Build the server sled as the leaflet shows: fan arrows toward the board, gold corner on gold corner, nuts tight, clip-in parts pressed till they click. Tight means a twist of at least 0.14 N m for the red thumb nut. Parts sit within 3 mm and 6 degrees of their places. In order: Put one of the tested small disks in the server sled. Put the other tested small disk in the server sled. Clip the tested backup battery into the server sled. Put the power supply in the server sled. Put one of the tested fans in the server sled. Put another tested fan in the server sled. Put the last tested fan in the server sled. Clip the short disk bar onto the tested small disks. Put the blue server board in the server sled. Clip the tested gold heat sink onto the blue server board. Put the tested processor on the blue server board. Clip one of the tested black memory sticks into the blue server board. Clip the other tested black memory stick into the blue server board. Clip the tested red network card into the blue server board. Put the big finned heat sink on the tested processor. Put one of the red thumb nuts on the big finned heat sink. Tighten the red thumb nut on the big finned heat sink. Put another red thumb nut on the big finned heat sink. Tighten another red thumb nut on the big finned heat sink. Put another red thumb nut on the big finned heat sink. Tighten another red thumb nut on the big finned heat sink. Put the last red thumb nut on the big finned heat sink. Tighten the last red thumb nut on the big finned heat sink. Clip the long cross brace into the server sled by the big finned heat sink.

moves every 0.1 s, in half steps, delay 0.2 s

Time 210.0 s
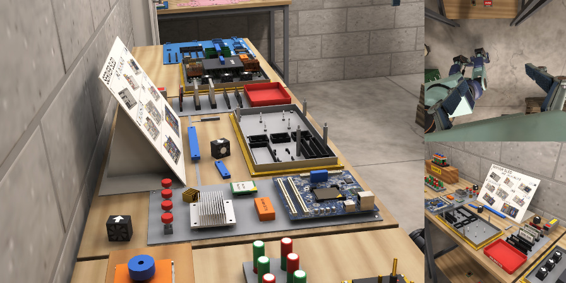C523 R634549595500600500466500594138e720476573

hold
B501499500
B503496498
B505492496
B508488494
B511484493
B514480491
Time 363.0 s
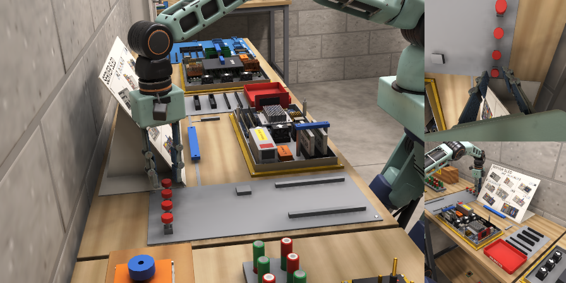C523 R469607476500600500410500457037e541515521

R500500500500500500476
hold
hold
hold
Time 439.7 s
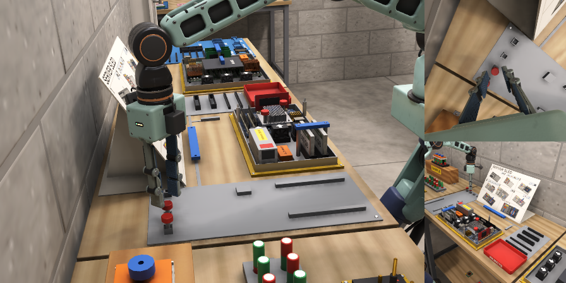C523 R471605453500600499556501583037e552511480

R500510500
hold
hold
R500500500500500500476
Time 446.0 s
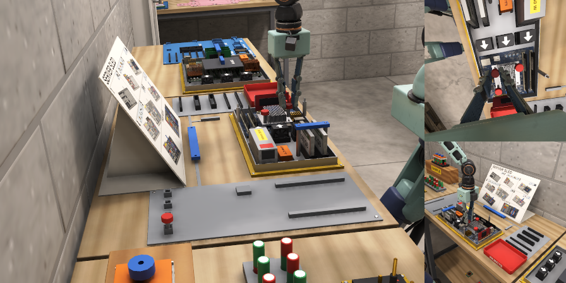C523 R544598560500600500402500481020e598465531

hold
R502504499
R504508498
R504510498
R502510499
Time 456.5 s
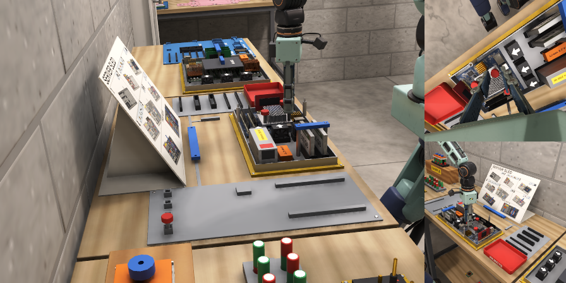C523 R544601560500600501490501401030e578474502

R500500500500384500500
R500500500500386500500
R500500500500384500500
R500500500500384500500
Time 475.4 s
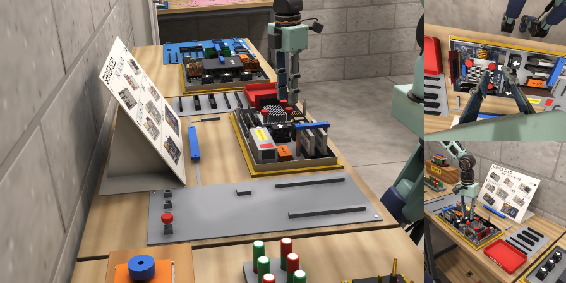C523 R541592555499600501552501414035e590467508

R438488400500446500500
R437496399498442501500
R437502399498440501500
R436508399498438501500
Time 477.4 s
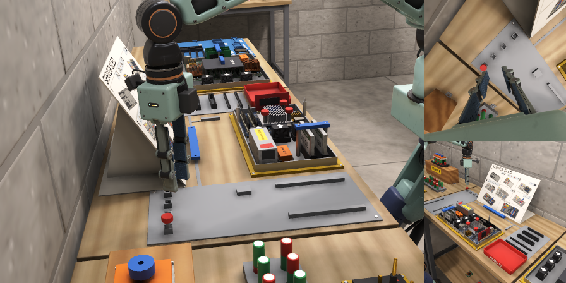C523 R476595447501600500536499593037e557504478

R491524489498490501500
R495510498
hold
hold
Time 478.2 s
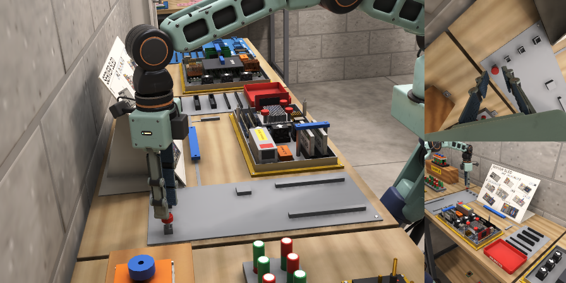C523 R472604441500600499524501597037e552516475

R500514500
R500510500
hold
R500502500
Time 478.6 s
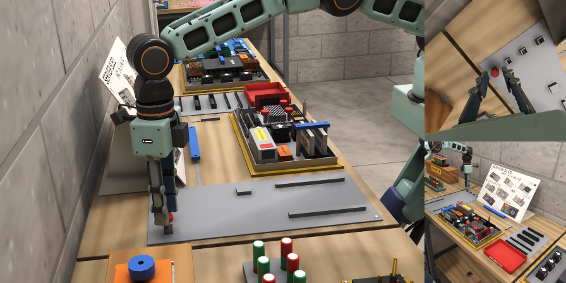C523 R472607441499600499524501597037e552517475

R500500500500500500476
hold
hold
hold
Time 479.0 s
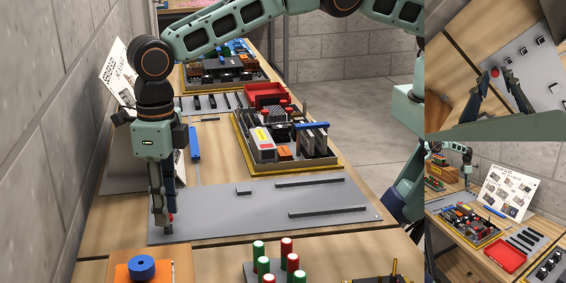C523 R472607441499600499524501597031e552518475

hold
hold
R500500500500500500492
hold
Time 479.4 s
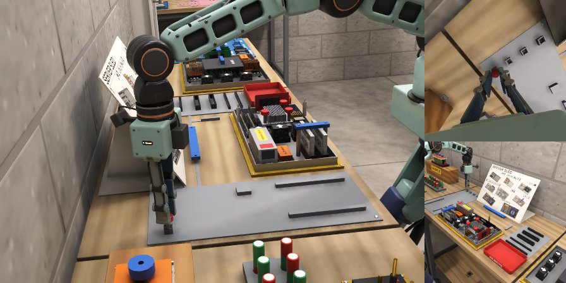C523 R472607441499600499524501597020e552518475

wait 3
R500488500
R501472502
R506454513500494500500
R513444529500486500500
R524444559500476500500e530422524
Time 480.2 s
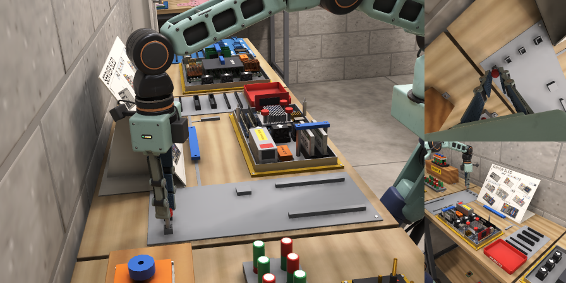C523 R472604442499600499524501597020e552516475

R536454587502468499500
R544466603502462499500
R547476610501458497500
R548484612501456497500
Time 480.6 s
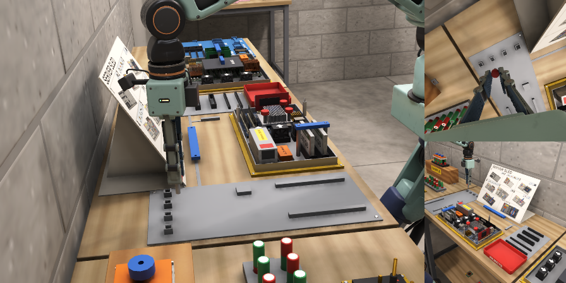C523 R478593456499600499504501600020e558500481

R547490610502454499500
R547494610502450499500
R547496610501450497500
R545496611501448497500
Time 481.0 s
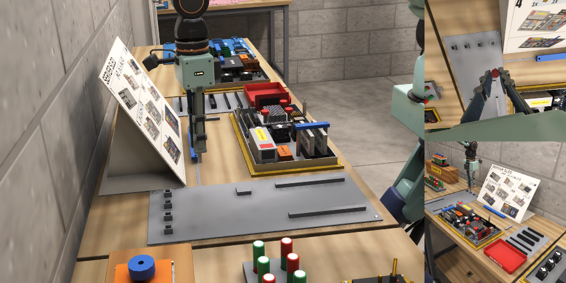C523 R488589481499600499471501596020e567484494

R546496609502448499500
R547496610502448499500
R547496610502448499500
R545494611499448498500
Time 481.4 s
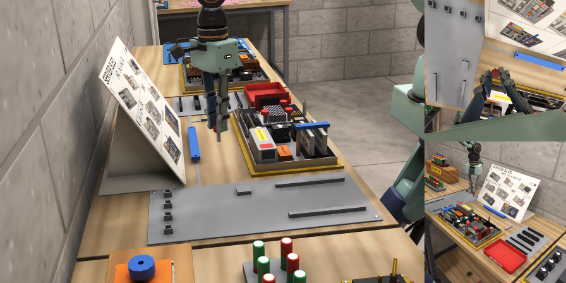C523 R498589505499600499436500577020e574476507

R544490609500448500500
R545488611502448499500
R546488609502450499500
R546492609502452499500
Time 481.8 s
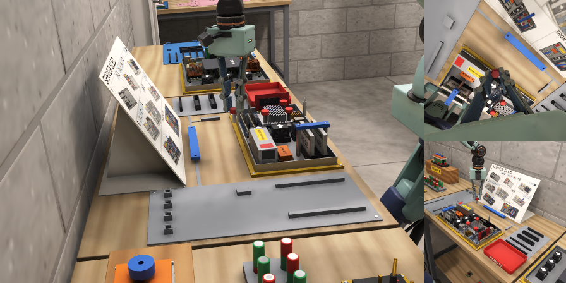C523 R508587529499600499412500547020e581471519

R547496610502454499500
R546502609502456499500
R543510608502458499500
R540528600502462499500
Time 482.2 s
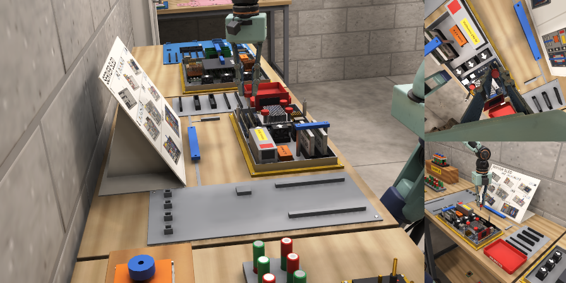C523 R518586553499600499401499513020e588468528

R533542584500470500500
R521550552500480500500
R509546520502490499500
R501528502
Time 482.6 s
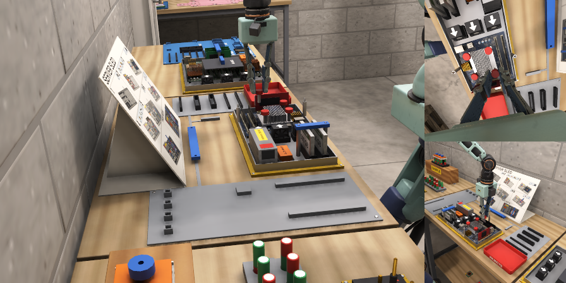C523 R526592573500600498401499488020e588470537

R499510498503498501500
hold
hold
R498504501
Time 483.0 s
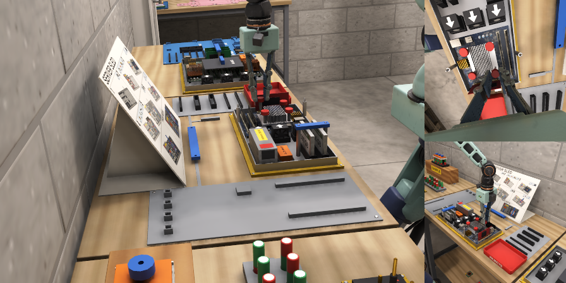C523 R526598574500600500401500484020e585472540

R497508499497500499500
R497510499
R500510500
R500508500
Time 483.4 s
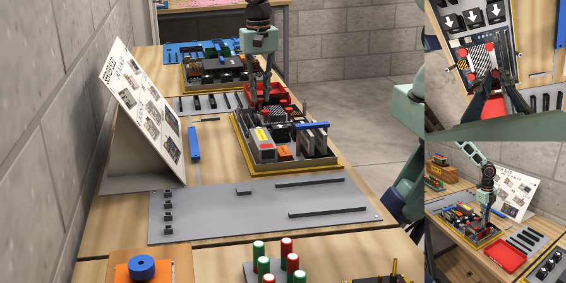C523 R526599574500600499401500484020e585473541

R500508500
R500506500
hold
hold
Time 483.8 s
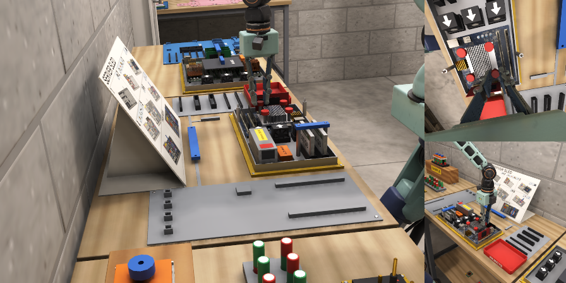C523 R526601574500600499401500484020e584474541

R500502500500548500500e490502483
R498502501500598500500
R500502500501618497500
R500502500501616497500
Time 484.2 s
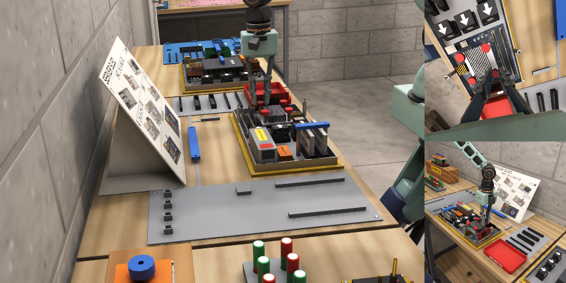C523 R526601574499600498400500509020e583474540

R500502500501616497500
R500502500499616498500
R500502500499618498500
R500502500499616498500
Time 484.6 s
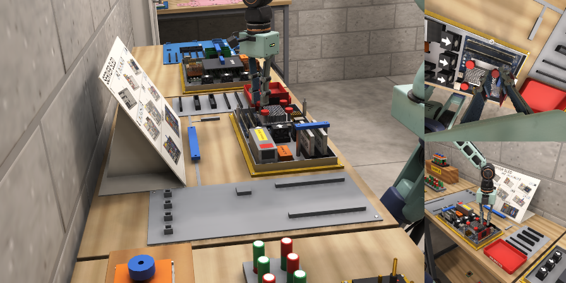C523 R526601575499600499443500582020e580474534

R500502500499616498500
R500502500499616498500
R501502497499616498500e475512468
R501502497499616498500
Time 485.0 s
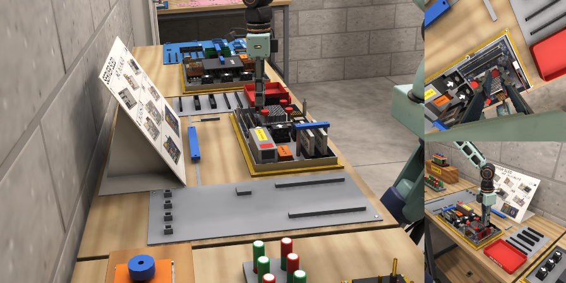C523 R526601575499600500526501596020e576475529

R501502497499618498500
R501502497497616499500
R499500498499616498500
R499500498499616498500
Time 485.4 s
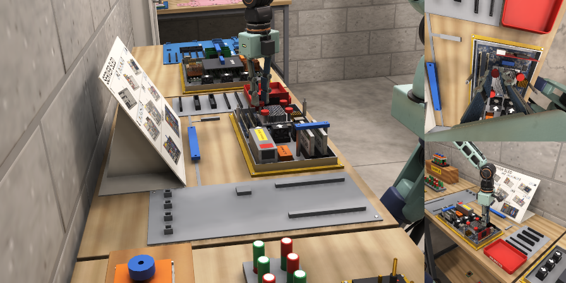C523 R526601575499600500591501541020e572477522

R499500498499614498500e473522464
R499500498499616498500
R499500498499618498500
R499500498499618498500
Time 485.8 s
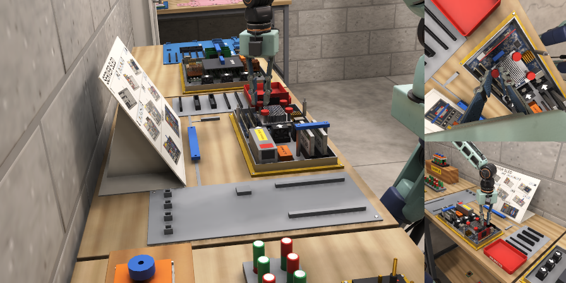C523 R526601575499600499590500457020e567481515

R497500499499616498500
R497500499499616498500
R497500499499616498500
R497500499499616498500e470540467
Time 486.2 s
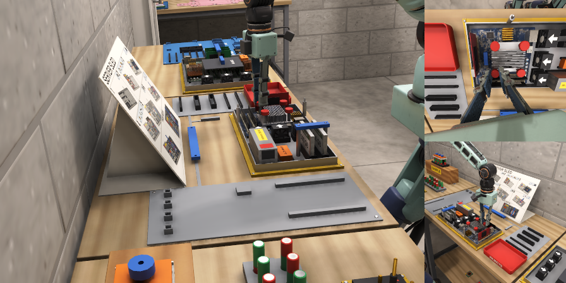C523 R526601575499600499524500403020e562486508

R497500499499616498500
R497500499500608500500
R498500501500568500500
R498500501500524500500
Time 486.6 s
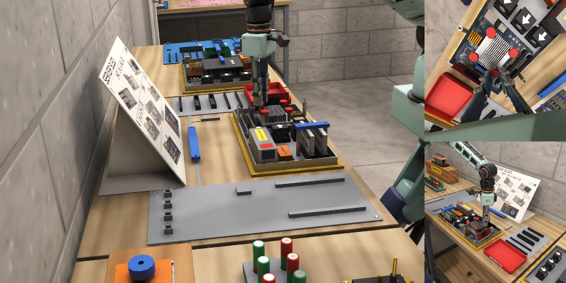C523 R526601575500600499442499419020e556494501

R498500501500504500500
hold
R498500501500490500510
R498500501500450500509
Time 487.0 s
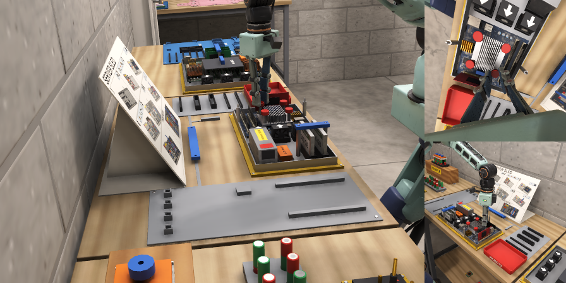C523 R526601575499600499426499432020e554497499

R500500500500408500500e515474519
R501500502500386500500
R500500500500382500500
R500500500501382502500
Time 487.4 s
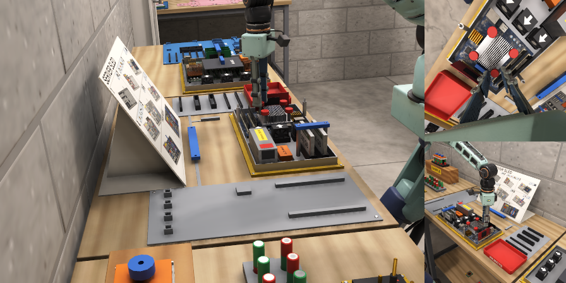C523 R526601575500600499464499407030e556494502

R502500499499384503500
R502500499498384501500
R501500502500384500500e522478530
R498500501501386502500
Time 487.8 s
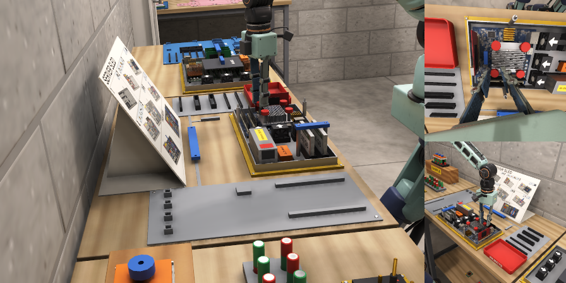C523 R526601574500600499550499413030e562486509

R500500500501384502500
R500498500501384502500
R500498500498382501500
R500500500498382501500
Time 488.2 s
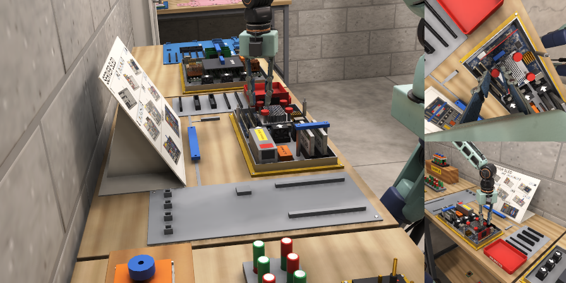C523 R526601575500600500598500482029e567481516

R500500500500384500500
R502500499501384502500e517490523
R500500500501384502500
R500500500500384500500
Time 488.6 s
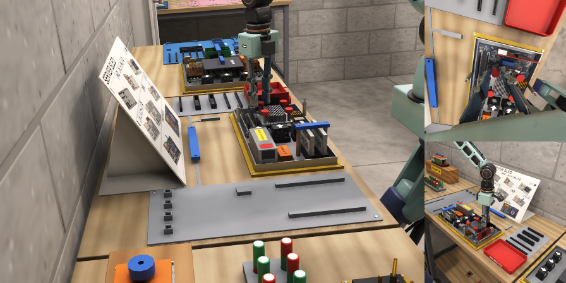C523 R526601574500600499577501564030e572477523

R500500500500384500500
R500500500498384501500
R500500500498384501500
R498500501501384502500
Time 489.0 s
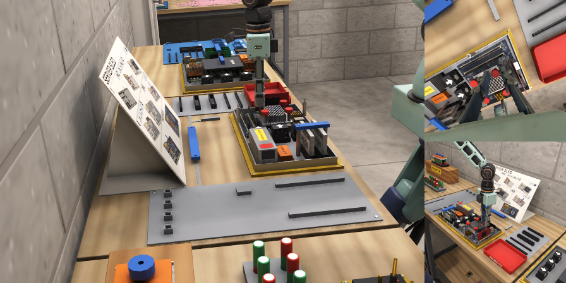C523 R526601575500600499511501599029e576475529

R500500500501384502500
R502500499500386500500
R500500500498384501500
R500500500498384501500
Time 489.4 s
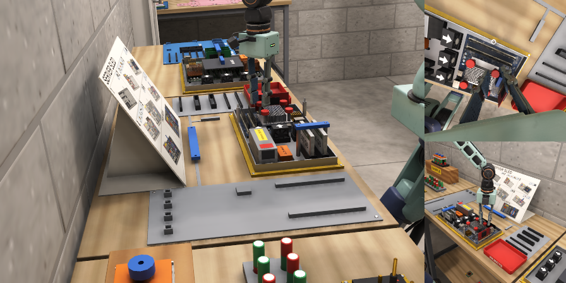C523 R526601574500600499423500564029e580474535

R500500500501394502500
R500500500501432502500
R500500500500476500500
R500500500
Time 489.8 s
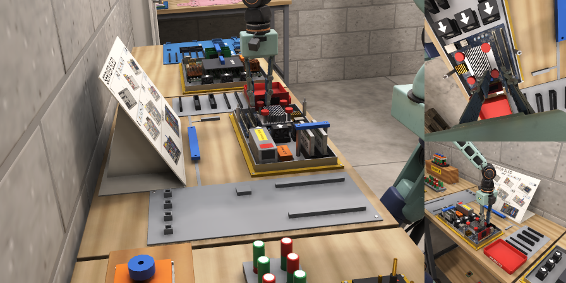C523 R526601575500600499400500495029e583474540

hold
R502500499500508500484
R500500500500548500500e491500484
R500500500500592500500
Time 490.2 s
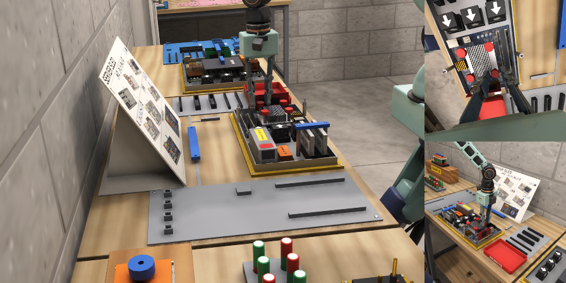C523 R526601574500600499401500485030e584474541

R499500498500614500500
R499500498499618498500
R499500498499616498500
R499500498499616498500
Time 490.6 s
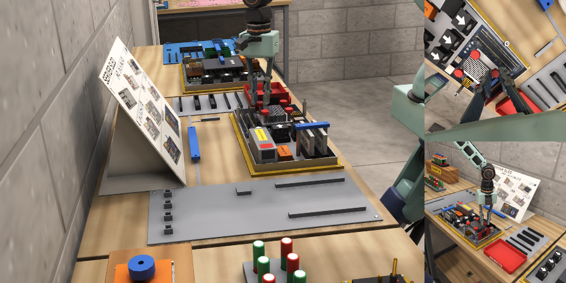C523 R526601575499600499414500550021e581474537

R499500498499616498490
R499500498499616498500
R499500498499616498500e479508468
R499500498499618498500
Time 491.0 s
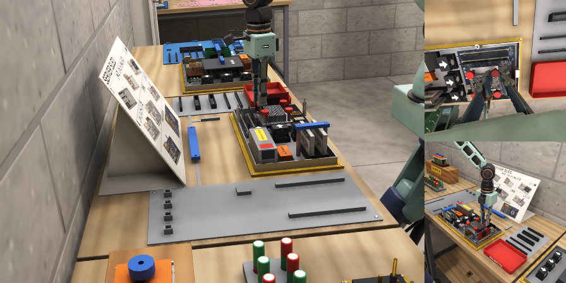C523 R526601575499600499483501599020e578475532

R499500498499616498500
R499500498499616498500
R499500498499618498500
R499500498499616498500
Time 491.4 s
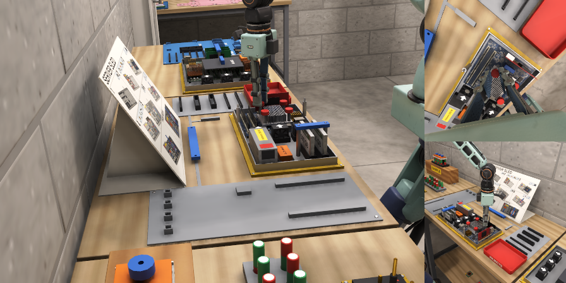C523 R526601575500600499565501576020e574476525

R499500498499616498500
R499500498499618498500e472520462
R499500498499616498500
R499500498501616497500
